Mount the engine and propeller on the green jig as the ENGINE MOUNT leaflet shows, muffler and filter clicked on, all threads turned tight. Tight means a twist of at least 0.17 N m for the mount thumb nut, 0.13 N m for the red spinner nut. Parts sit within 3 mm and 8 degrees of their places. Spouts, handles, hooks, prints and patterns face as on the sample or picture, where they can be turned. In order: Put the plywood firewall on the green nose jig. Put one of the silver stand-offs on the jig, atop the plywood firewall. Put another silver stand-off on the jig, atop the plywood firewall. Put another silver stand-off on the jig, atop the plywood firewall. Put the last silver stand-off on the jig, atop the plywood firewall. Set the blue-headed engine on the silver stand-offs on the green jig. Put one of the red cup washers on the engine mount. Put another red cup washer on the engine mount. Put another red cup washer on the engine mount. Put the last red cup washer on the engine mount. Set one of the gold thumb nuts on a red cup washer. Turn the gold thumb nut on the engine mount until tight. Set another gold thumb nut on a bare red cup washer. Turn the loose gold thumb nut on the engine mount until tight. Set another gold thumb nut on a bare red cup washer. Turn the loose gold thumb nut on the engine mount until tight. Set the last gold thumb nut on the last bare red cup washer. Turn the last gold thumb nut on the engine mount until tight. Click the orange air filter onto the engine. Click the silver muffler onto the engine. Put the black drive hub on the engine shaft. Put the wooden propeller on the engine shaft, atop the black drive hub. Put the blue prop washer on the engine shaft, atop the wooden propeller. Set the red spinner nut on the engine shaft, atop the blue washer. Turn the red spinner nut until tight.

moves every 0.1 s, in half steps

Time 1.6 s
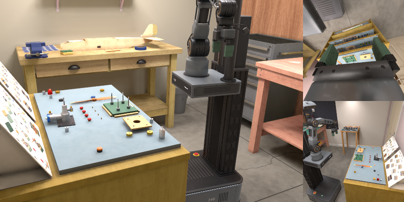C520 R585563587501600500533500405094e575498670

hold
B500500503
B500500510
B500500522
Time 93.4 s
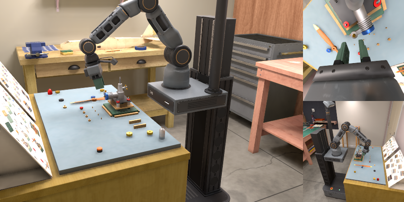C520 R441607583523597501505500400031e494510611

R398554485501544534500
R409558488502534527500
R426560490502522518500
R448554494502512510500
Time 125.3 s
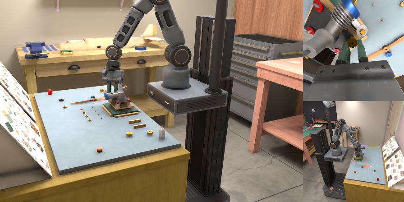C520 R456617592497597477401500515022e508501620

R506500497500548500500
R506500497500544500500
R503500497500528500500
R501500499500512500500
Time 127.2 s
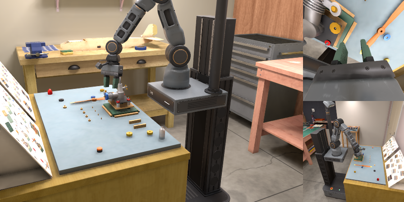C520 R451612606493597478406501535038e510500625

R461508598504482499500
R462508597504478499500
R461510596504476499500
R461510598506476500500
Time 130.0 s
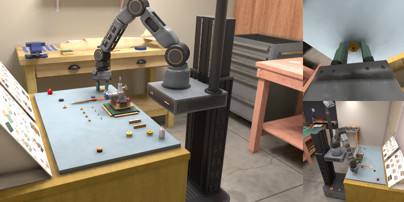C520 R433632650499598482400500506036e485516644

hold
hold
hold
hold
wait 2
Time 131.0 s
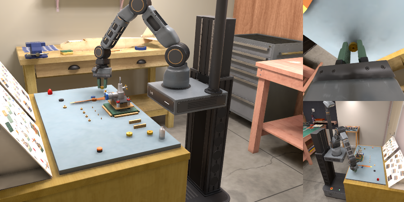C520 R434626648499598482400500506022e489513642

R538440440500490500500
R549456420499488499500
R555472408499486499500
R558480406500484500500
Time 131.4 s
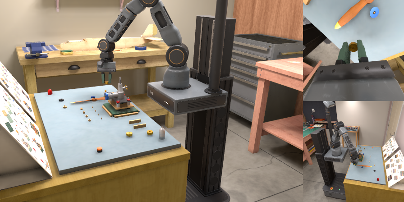C520 R444615632500598482400500497022e502504634

R558484406500482500500
R558484406499482499500
R559486404499486499500
R558486406499490499500
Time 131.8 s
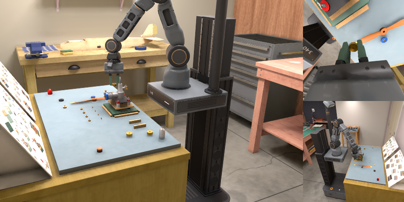C520 R457612611503598483401500485022e512499626

R553486410499492499500
R547490420497494500500
R534500444
R521508467
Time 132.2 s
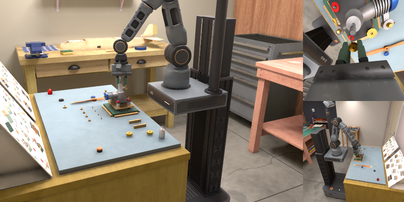C520 R468610595503598482402500480022e520497623

R507506484
hold
hold
hold
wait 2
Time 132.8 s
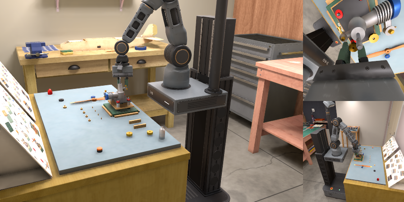C520 R469611593504598482402500480022e519497622

hold
R500504500
R503510500
R503512500
R500510500
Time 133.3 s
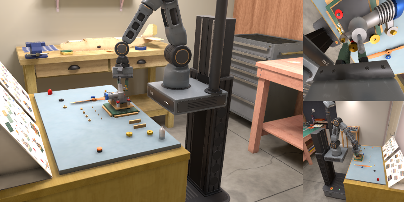C520 R469612593503598482402500481022e518498622

R500508500
R500508500
R500510500
R500512500
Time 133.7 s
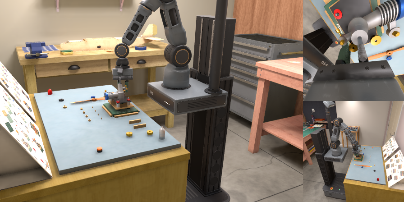C520 R469614593503598482402500480022e516498621

R500508500
hold
hold
R500504500500500500510
R500504500500500500509
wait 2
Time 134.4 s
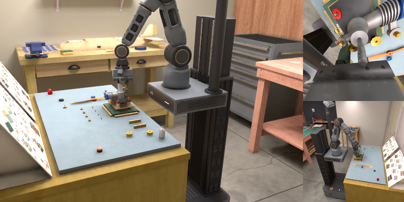C520 R469615593503598482402500480023e516498621

hold
hold
R501492501500498500500
R501480501503496500500
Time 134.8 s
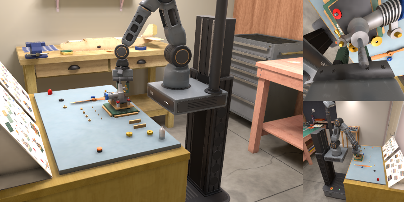C520 R469615593504598482402500480031e516498621

R509470514507482501500
R519466538513460504500
R522484549516444507500
R515512545519438510500
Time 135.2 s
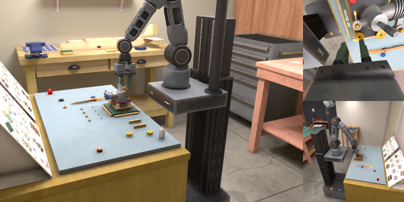C520 R472609600504600491411499455031e524496624

R506532531517448508500
R502534516509472505500
R499526501503488503500
R494512492
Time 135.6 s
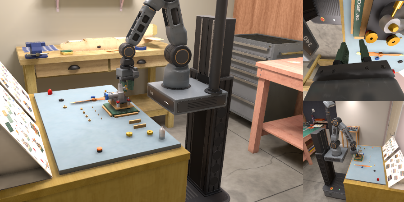C520 R473616604500600499425500434031e520497622

R501502482
R516498471
R526498461
R529498456
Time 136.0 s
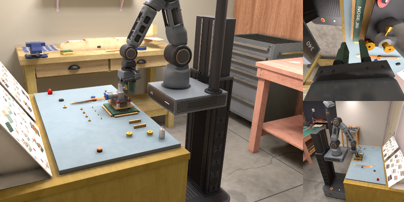C520 R476616599500600500425500434031e520497621

R523498470
R513498496
R489498526
R464500552
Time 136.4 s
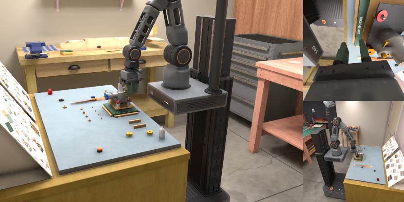C520 R479616598500600500425500434031e522497621

R457500545
R472500515
R497500489
R516500471
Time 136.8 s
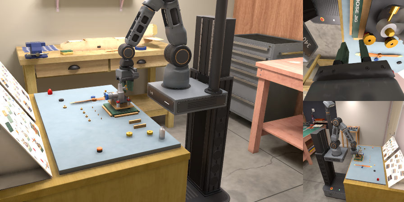C520 R473616603501600499425500434031e519497622

R526500458
R532500456
R523500470
R510500496
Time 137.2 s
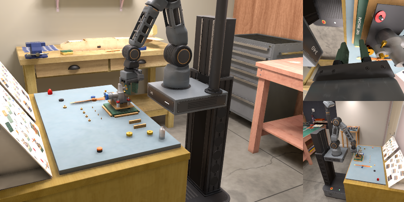C520 R479616596500600500425500434031e522497620

R489500526
R464500552
R458500546
R473500516
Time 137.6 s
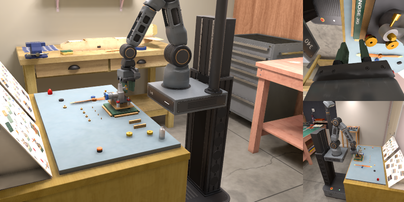C520 R473616603500600499425499434031e520497622

R497500486
R518500470
R526500461
R529500456
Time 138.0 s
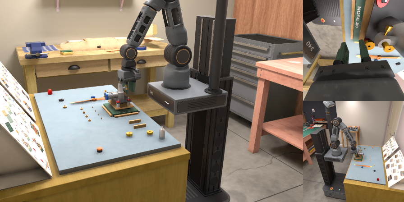C520 R476616599500600500425500434031e521497621

R523500470
R511500494
R489498523
R464498552
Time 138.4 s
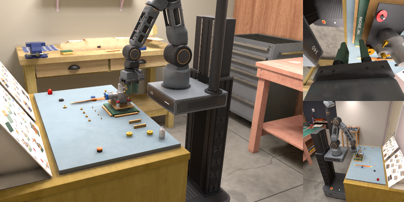C520 R478616598500600500425500434031e522497621

R458500546
R472502517
R496500487
R518500470
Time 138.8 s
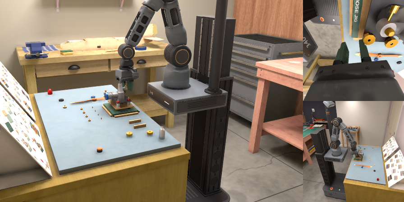C520 R473616603501600500425500434030e519497622

R528500460
R530500457
R523498470
R511498494
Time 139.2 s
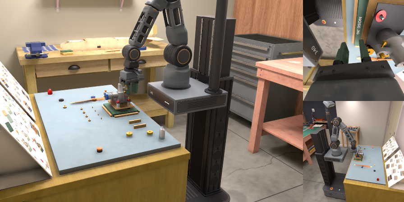C520 R479616596500600500425500434031e522497620

R491500524
R464500552
R458500546
R473500516
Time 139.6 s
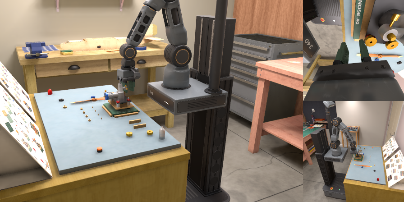C520 R473616603500600499425499434031e520497622

R497500489
R518500470
R526500458
R530500457
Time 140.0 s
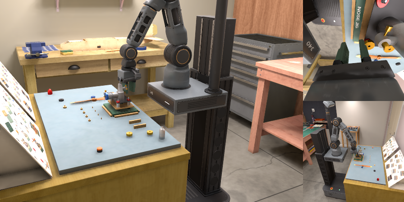C520 R476616599501600500425500434030e521497621

R523500470
R511500494
R489500526
R464500552
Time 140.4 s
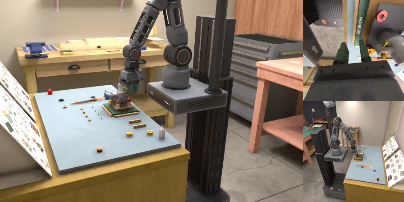C520 R478616598500600500425500434031e522497621

R458500546
R473500516
R496500487
R516500469
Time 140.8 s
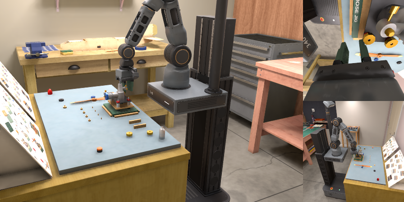C520 R473616603501600499425500434031e519497622

R528500460
R529500456
R522500471
R511498497
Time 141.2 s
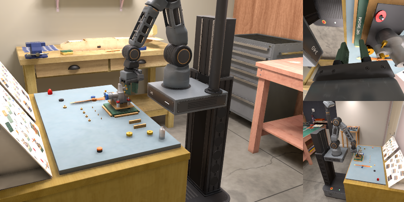C520 R479616596500600500425500434031e522497620

R491498524
R466500550
R460500547
R478500526
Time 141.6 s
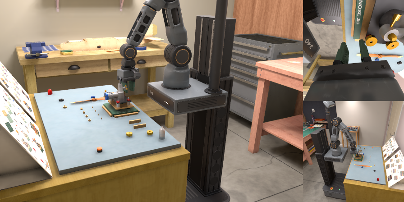C520 R474616604500600499425499434031e520497622

hold
hold
hold
R496500493
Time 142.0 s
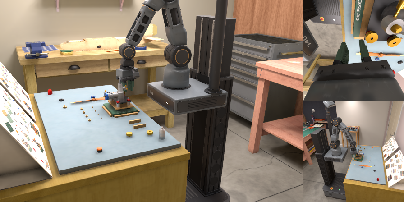C520 R473616604500600499425500434031e520497623

R494500486
R508500474
R525500466
R527500457
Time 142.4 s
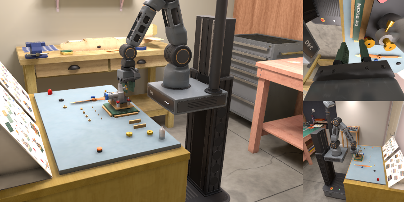C520 R476616600500600500425500434031e520497621

R526500461
R517500483
R503500508
R478500540
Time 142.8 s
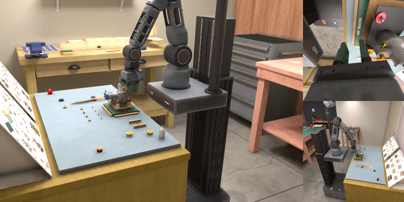C520 R479616597500600500425500434031e522497621

R456500555
R462500533
R483500500
R509500476
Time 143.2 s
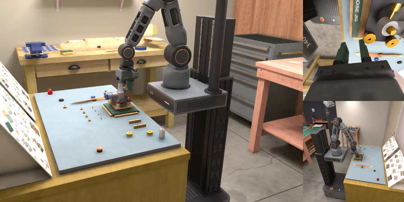C520 R473616603501600499425500434030e519497622

R523500464
R529500458
R528500460
R517500483
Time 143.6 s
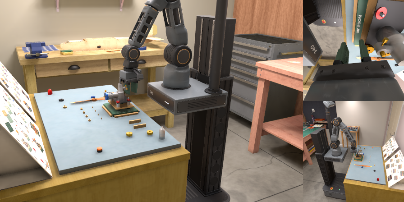C520 R479616596500600500425500434031e522497620

R502500510
R478498540
R459498555
R462500533
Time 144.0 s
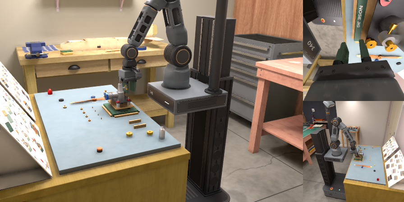C520 R475616602500600499425499434031e521497622

R483502500
R508500477
R525500466
R529500458
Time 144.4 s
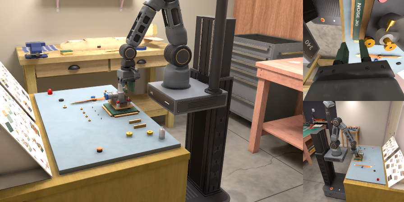C520 R475616600500600500425500434030e520497621

R529500461
R518500481
R503500506
R478500537
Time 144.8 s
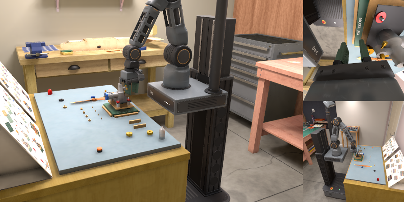C520 R479616597500600500425500434031e522497621

R459500555
R462500533
R483500500
R508500477
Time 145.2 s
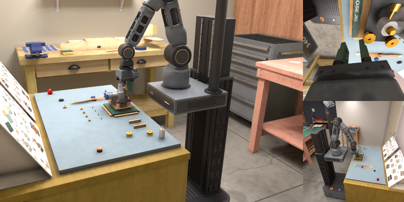C520 R472616603500600499425500434030e519497622

R525500466
R533500451
R532500456
R519500480
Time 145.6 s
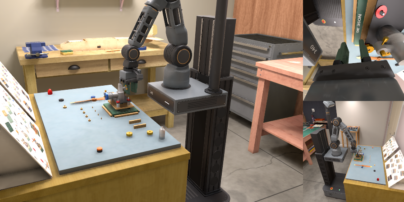C520 R479616596500600500425500434031e522497620

R504500507
R478500537
R457498556
R465490539
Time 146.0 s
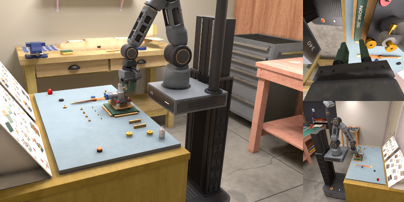C520 R475616602500600499425499434031e520497622

R486482509501504499500
R488480478500514500500
R478484459500524500500
R477498458500522500500
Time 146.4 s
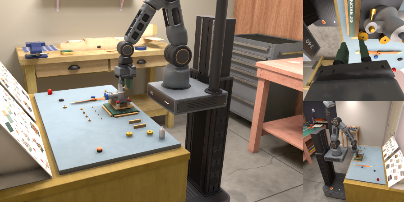C520 R471612600500600499419500442031e521497622

R481510465500516500500
R488516480
R494516492500502500469
R500510500
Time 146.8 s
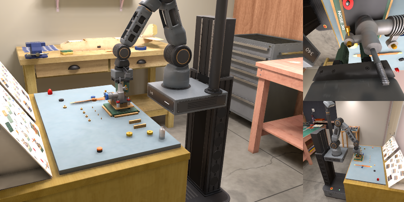C520 R468615594501600500415500448031e515499618

hold
hold
R500500500
hold
R500500500500504500500
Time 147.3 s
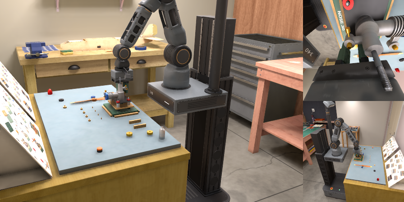C520 R468616595501600500415500448024e515499618

R501500501500524500500
R501500501500548500500
R504500501500558500500
R504500501500560500500
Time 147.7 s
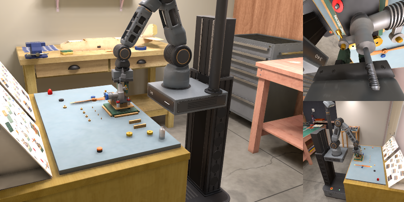C520 R469616595501600500404500473024e516499619

R504500501500560500500
R503500500500562500500
R504500499500562500500
R504500499500558500500
